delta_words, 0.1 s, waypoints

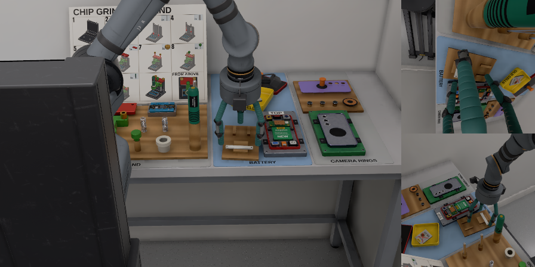R 87 724 1079, 2 98 18, -82 -8 57, 95. Base. Camera 1568, -1 55 83, 100 2 0

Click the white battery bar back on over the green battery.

R left 1 down 8 near 1 tipleft 1 B500500500
